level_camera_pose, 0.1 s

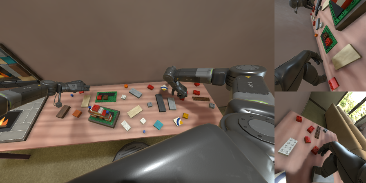R 300 611 408, 0 100 0, 95 0 -30, 43, tips 15 17 124, 24 75 125, 6 75 125, -10 40 66, -21 39 60. L -405 593 445, -13 84 52, -97 1 -25, 43, tips 14 -18 124, 24 -75 125, 7 -76 126, -10 -41 66, -21 -39 60. Base. Head -20 54. Camera 663, 0 81 59, 100 0 0
R575653352500600500595500470043t500500500i500500500m500500500r500500500l500500500 L399648361487584552403501475043t500500500i500500500m500500500r500500500l500500500 B500500500 E500500

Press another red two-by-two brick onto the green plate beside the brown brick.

R585653352500600500590500457043t499500500i500499500 Lt500501500
